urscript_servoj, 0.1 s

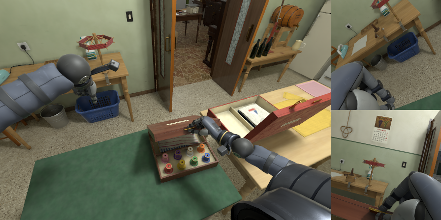R joints -35 51 9 113 -152 -7 -136, 464 -349 1096, 64 44 -63, 75 -15 65, 0, tips 16 38 125, 16 52 126, 7 45 63, -10 43 56, -22 42 50. L joints 88 12 -81 80 47 -83 70, 653 -10 1258, 9 0 -100, -100 -5 -9, 0, tips 14 -39 124, 19 -50 125, 6 -44 68, -10 -41 61, -21 -40 55. Torso joints 909. Base. Head -28 43. Camera 122 -39 1625, 65 -34 -68, -47 -88 0
servoj([-0.6032, 0.8918, 0.1520, 1.9708, -2.6505, -0.1180, -2.3689]) # right
rq_move(255) # right
set_thumb([0.016, 0.038, 0.125]) # right
set_index([0.016, 0.052, 0.126]) # right
set_middle([0.007, 0.045, 0.063]) # right
set_ring([-0.010, 0.043, 0.056]) # right
set_little([-0.022, 0.042, 0.050]) # right
servoj([1.5381, 0.2123, -1.4174, 1.3978, 0.8267, -1.4513, 1.2205]) # left
rq_move(255) # left
set_thumb([0.014, -0.039, 0.124]) # left
set_index([0.019, -0.050, 0.125]) # left
set_middle([0.006, -0.044, 0.068]) # left
set_ring([-0.010, -0.041, 0.061]) # left
set_little([-0.021, -0.040, 0.055]) # left
set_torso([0.909])
set_base([0.000, 0.000, 0.0000])
set_head([-0.4889, 0.7510])

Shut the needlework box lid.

servoj([-0.6175, 0.8781, 0.1165, 1.9283, -2.6447, -0.2295, -2.4112]) # right
set_thumb([0.017, 0.048, 0.122]) # right
set_index([0.017, 0.045, 0.123]) # right
set_ring([-0.010, 0.044, 0.056]) # right
set_little([-0.021, 0.042, 0.050]) # right
servoj([1.5381, 0.2108, -1.4175, 1.3940, 0.8271, -1.4500, 1.2187]) # left
set_thumb([0.014, -0.043, 0.122]) # left
set_index([0.019, -0.052, 0.125]) # left
set_middle([0.006, -0.044, 0.069]) # left
set_ring([-0.010, -0.042, 0.061]) # left
set_base([0.000, 0.000, -0.0001])
